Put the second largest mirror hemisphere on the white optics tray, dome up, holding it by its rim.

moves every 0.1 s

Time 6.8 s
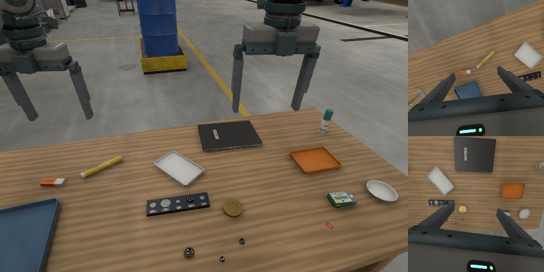C537 R534563359500600500600500505128e607509316 L408575368500600500600500506128e365520295

R501499499500500500487 L501499499
R494503496
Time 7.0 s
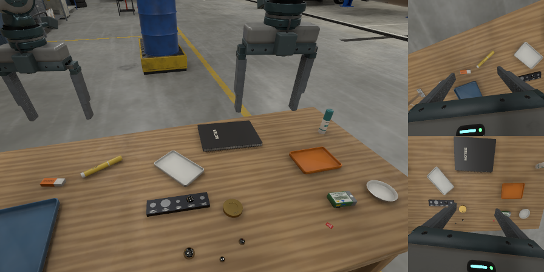C537 R534563359500600500600500505115e607509316 L408575368500600500600500506128e365520295

R485510491500500500485
R471519485
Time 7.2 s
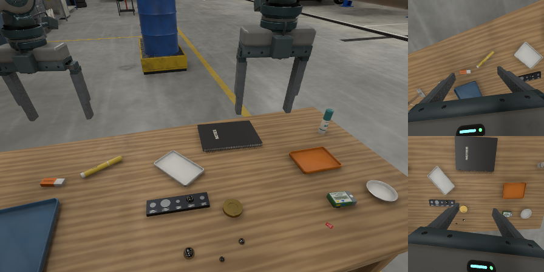C537 R531565357500600500600500505102e606509317 L408575368500600500600500506128e365520296

R459527480500500500487 L500499499
R451532476e469505518
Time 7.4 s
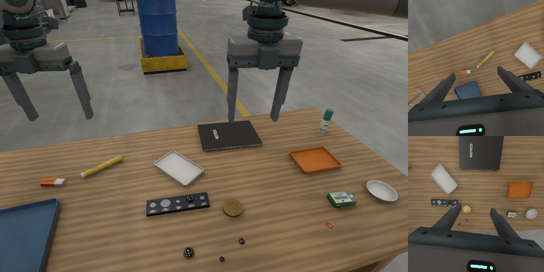C537 R525570354500600500600500505089e603509319 L408575368500600500600500506128e365520296

R446535474500500500486e464505519
R445538473e460505519
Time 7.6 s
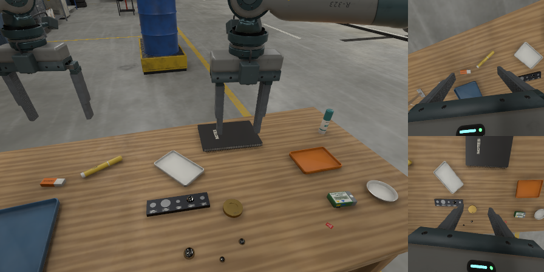C537 R516575351501600500600499505075e598510322 L408575368500600500600500506128e365520295

R445540473500500501487
R447542473
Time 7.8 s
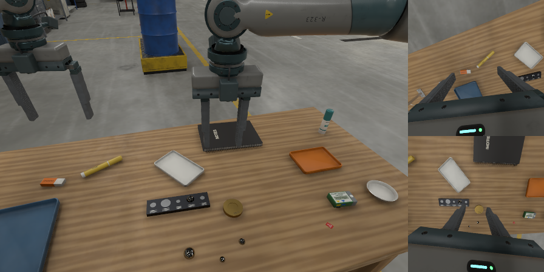C537 R507582347501600500600499505062e591510325 L408575368500600500600500506128e365520296

R449545474500500501486
R454549477
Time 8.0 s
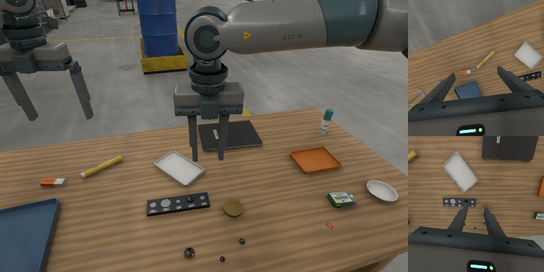C537 R499589343501600500600499505048e584513328 L408575368500600500600500506128e365520296

R462552480e462523518
R473552485e471524515
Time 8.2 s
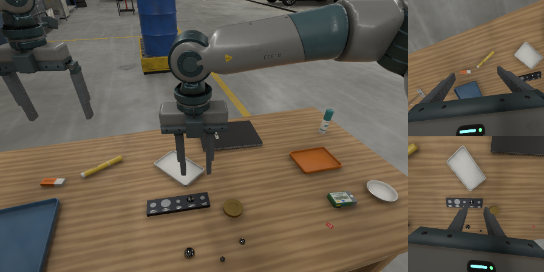C537 R494596340501600500600499505048e578516331 L408575368500600500600500506128e365520295

R485549491
R494541495
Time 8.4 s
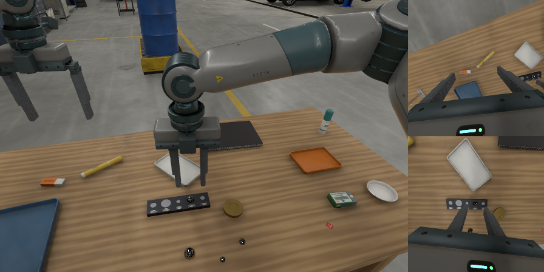C537 R491606338501600500600499505048e574520333 L408575368500600500600500506128e365520295

R499531497
R500520498
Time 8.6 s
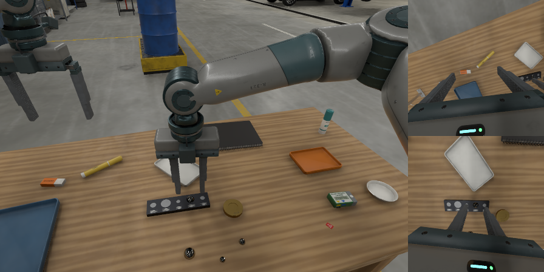C537 R490610338500600500600500505048e573523334 L408575368500600500600500506128e365520295

R500511499
R501506499
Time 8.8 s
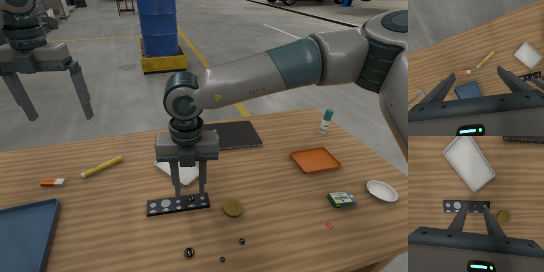C537 R490612338500600500600500505048e573524335 L408575368500600500600500506128e365520295

hold
hold
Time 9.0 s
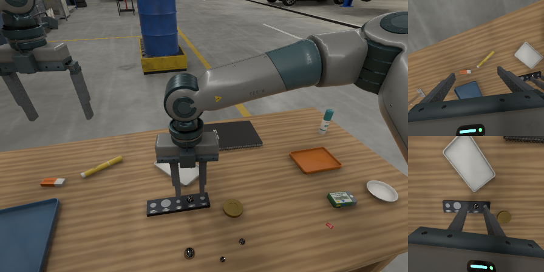C537 R490613338500600500600500505048e573525335 L408575368500600500600500506128e365520295

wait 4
R501498498
hold
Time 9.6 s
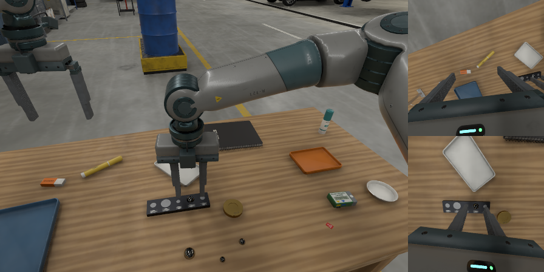C537 R490613338500600500600500505048e573525335 L408575368500600500600500506128e365520295

hold
hold
R501500499501500500480
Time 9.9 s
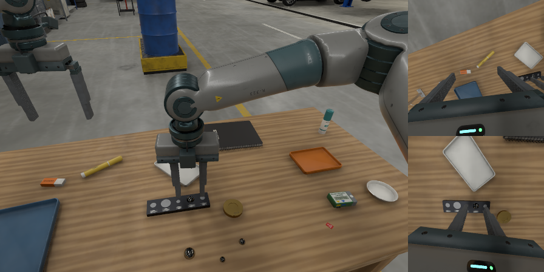C537 R490613338500600500600500505048e573525335 L408575368500600500600500506128e365520295

R501506499
R501513499
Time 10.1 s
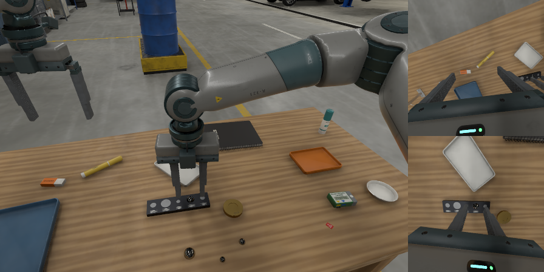C537 R490613338500600500600500505048e573525335 L408575368500600500600500506128e365520295

R501516499
R501515499
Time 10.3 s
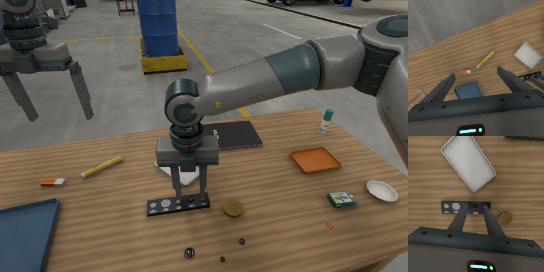C537 R490616338500600500600500505048e572527335 L408575368500600500600500506128e365520296

R500510499
R501507499
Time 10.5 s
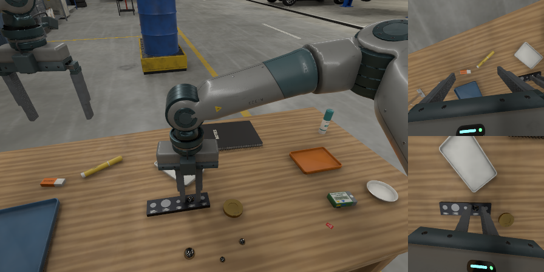C537 R490618338500600500600500505028e572528336 L408575368500600500600500506128e365520295

hold
hold
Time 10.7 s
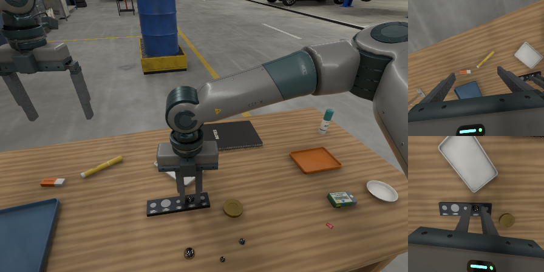C537 R490619338500600500600500505028e572529336 L408575368500600500600500506128e365520295

R501500499
hold
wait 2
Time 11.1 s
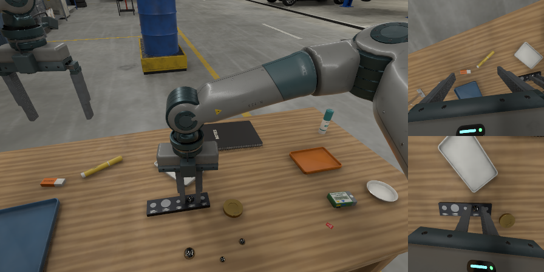C537 R490619338500600500600500505028e572529336 L408575368500600500600500506128e365520295

R501499499500500500490
hold
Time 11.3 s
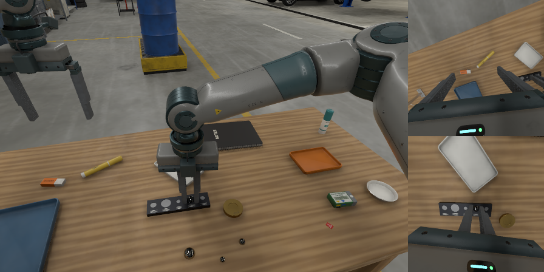C537 R490619338500600500600500505019e572529336 L408575368500600500600500506128e365520295

hold
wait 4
R501497499
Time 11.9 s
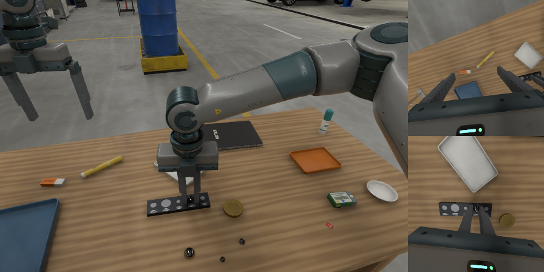C537 R490619338500600500600500505019e572529336 L408575368500600500600500506128e365520295

R501495499
R501487499
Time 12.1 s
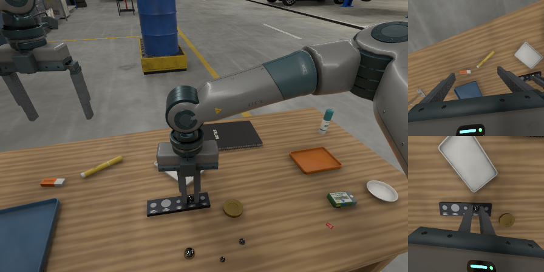C537 R490618338500600500600500505019e572528336 L408575368500600500600500506128e365520295

R501481499
R501482499
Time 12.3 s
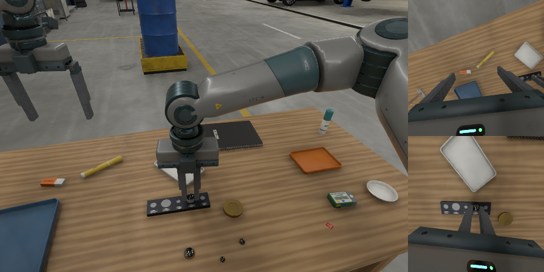C537 R490616338500600500600500505019e572527335 L408575368500600500600500506128e365520295

hold
hold
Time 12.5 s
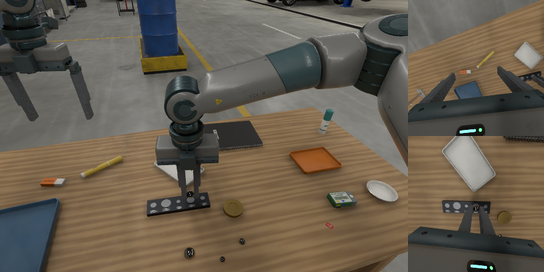C537 R490614338500600500600500505019e573526335 L408575368500600500600500506128e365520296

hold
hold
R498491507e497496499
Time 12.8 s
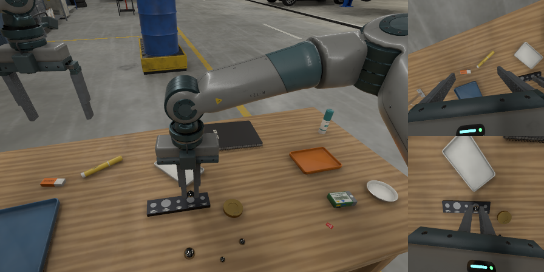C537 R490614338500600500600500505019e573526335 L408575368500600500600500506128e365520295

R495484516e494494499
R489481533e486498501
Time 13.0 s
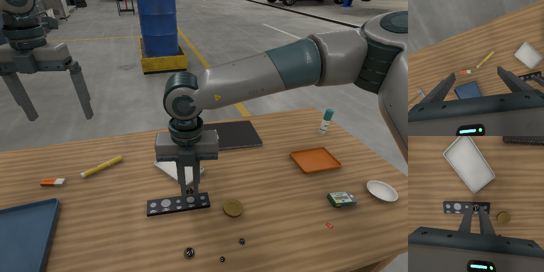C537 R490612340500600500600500505019e572524335 L408575368500600500600500506128e365520295

R484484547e480503503
R481492557e474510505
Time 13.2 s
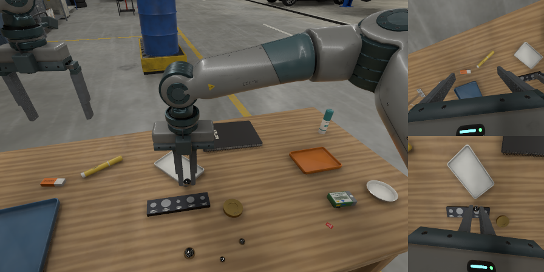C537 R487609347500600500600500505019e570524335 L408575368500600500600500506128e365520296

R480499560
R483507553
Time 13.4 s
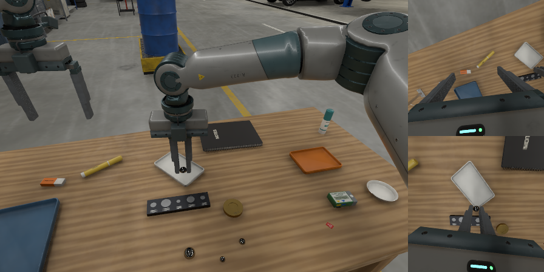C537 R484608356500600499600500505019e565526336 L408575368500600500600500506128e365520296

R486512543
R491515529
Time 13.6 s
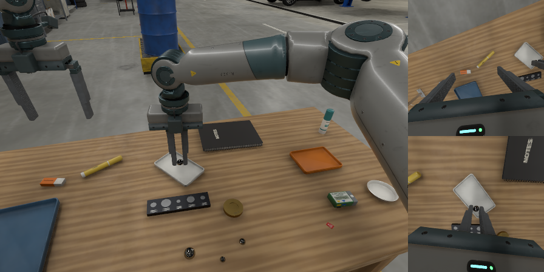C537 R482609362500600499600500505019e561529337 L408575368500600500600500506128e365520295

R495514517
R498509508
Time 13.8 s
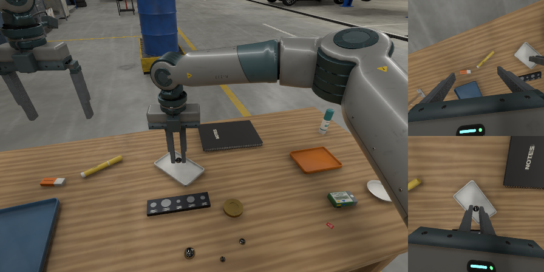C537 R480612367500600499600500505019e559531337 L409575368500600500600500506128e365520295

hold
R500501501
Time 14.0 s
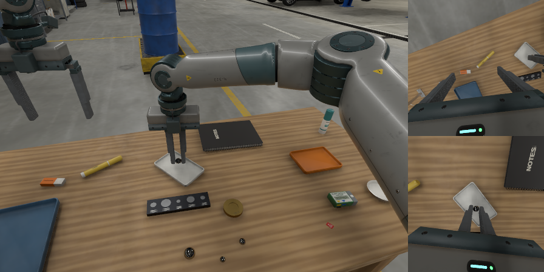C537 R480613368500600500600500505019e558532337 L409575368500600500600500506128e365520295

hold
hold
hold
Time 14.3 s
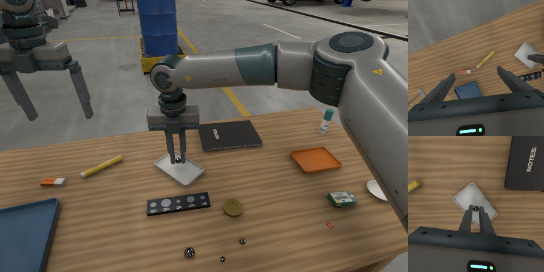C537 R480614369500600500600500505019e558532338 L408575368500600500600500506128e365520295

R501505499
R501511499
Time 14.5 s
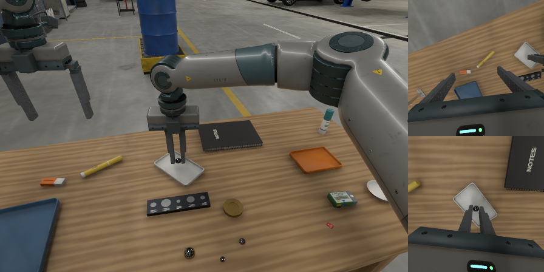C537 R480614369500600500600500505019e558532338 L408575368500600500600500506128e365520295

R501515499
R501514499
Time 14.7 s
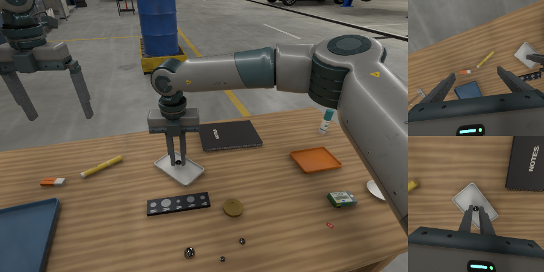C537 R480617369500600500600500505019e558534338 L408575368500600500600500506128e365520295

R501511499
R501507499
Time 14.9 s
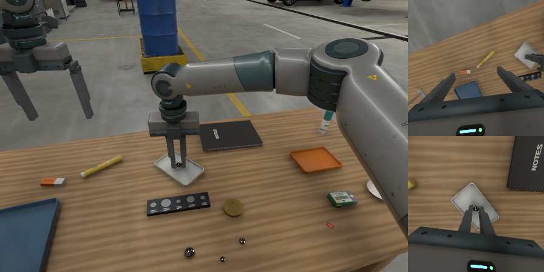C537 R480619369500600500600500505019e558535338 L408575368500600500600500506128e365520295

hold
R501501499
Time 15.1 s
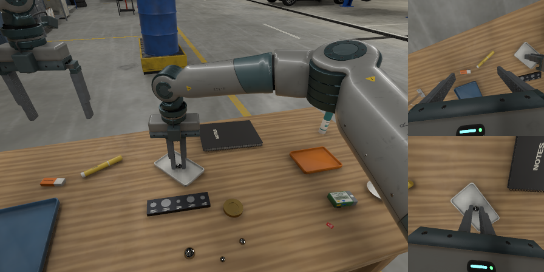C537 R480620369500600500600500505019e558536338 L408575368500600500600500506128e365520295

hold
hold
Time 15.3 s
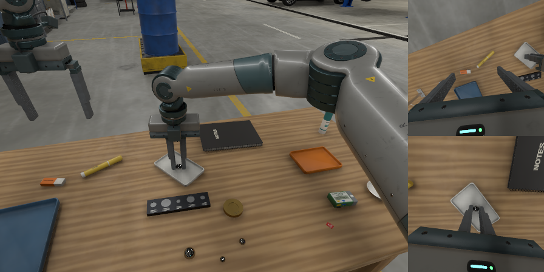C537 R480620369500600500600500505019e558536338 L409575368500600500600500506128e365520295

R501499499500500500517
hold
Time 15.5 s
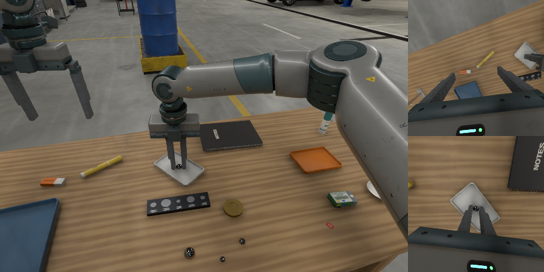C537 R480620369500600500600500505021e558536338 L409575368500600500600500506128e365520295

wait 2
R501498499
R501491499
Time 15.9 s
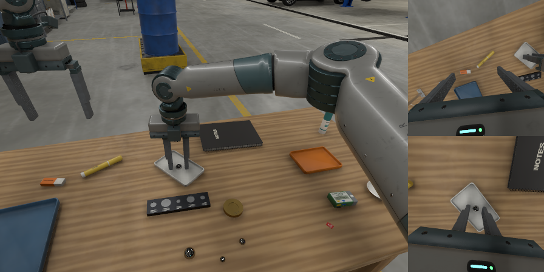C537 R480620369500600500600500505036e558536338 L408575368500600500600500506128e365520295

R501481499500500500524
R501466499
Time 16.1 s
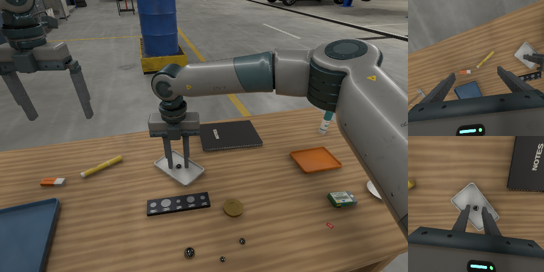C537 R480618369500600500600500505044e558535338 L408575368500600500600500506128e365520295

R501453499500500500536e499475494
R501445499e498471493
